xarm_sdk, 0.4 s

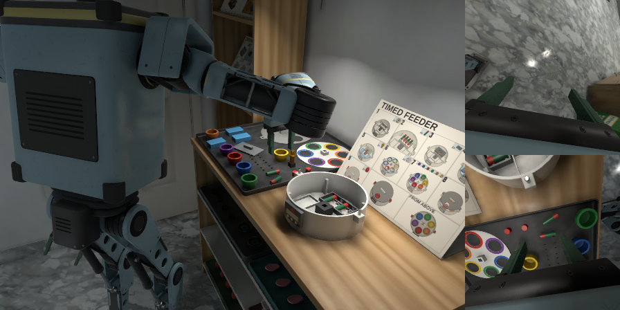R 287 -459 918, -2 -2 -100, -71 70 0, 64. L -17 321 458, -62 17 -76, -26 87 41, 110. Base. Camera -744 -677 1454, 82 31 -47, 35 -94 -1
right.set_servo_cartesian([286.6, -459.0, 918.2, -179.8, -1.6, -134.8])
right.set_gripper_position(496)
left.set_servo_cartesian([-16.8, 320.6, 458.1, 151.8, -30.0, -148.2])
left.set_gripper_position(850)
base.move(0.0, 0.0, 0.0)

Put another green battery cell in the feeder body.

right.set_servo_cartesian([297.1, -438.3, 889.2, -180.1, -1.1, -135.6])
left.set_servo_cartesian([-16.8, 320.9, 457.9, 151.8, -30.0, -148.2])
base.move(0.1, 0.2, 0.0)
